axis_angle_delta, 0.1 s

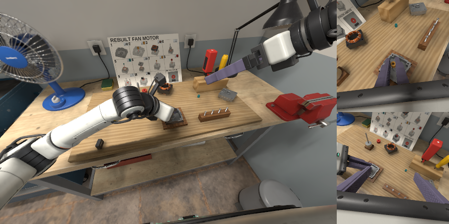R 474 -233 1152, 61 36 -70, 50 -87 0, 128. L 499 -71 977, 54 -49 -69, -68 -73 0, 15. Base. Camera 150 -10 1329, 69 -9 -72, -12 -99 0

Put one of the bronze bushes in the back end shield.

right position: 0.0 0.0 0.0
left position: -0.2 -0.3 -1.1; rotation: -0.56 0.08 -0.82 0.8; gripper: 0.0
